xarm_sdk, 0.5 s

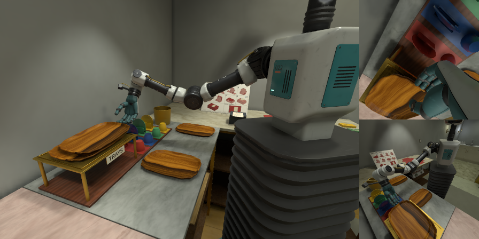R 633 -366 190, 49 83 -24, -12 -21 -97, 30, tips 15 24 124, 21 69 125, 4 70 125, -12 70 122, -28 72 109. Base. Camera 493 438 445, -19 -93 -32, -98 19 2
arm.set_servo_cartesian([633.1, -366.4, 189.8, -104.1, -0.2, -30.6])
arm.set_gripper_position(270)
arm.move_thumb(15.2, 24.1, 124.1)
arm.move_index(20.9, 69.4, 125.1)
arm.move_middle(4.2, 69.8, 124.8)
arm.move_ring(-12.2, 69.6, 121.5)
arm.move_little(-28.0, 72.0, 109.4)
base.move(0.0, 0.0, 0.0)

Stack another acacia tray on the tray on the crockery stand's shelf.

arm.set_servo_cartesian([650.2, -336.4, 185.3, -104.0, -0.1, -30.6])
arm.set_gripper_position(266)
arm.move_thumb(15.3, 23.9, 124.4)
arm.move_index(20.9, 70.0, 125.1)
arm.move_middle(4.2, 69.6, 124.9)
arm.move_ring(-12.2, 69.4, 121.6)
arm.move_little(-27.9, 72.1, 109.4)
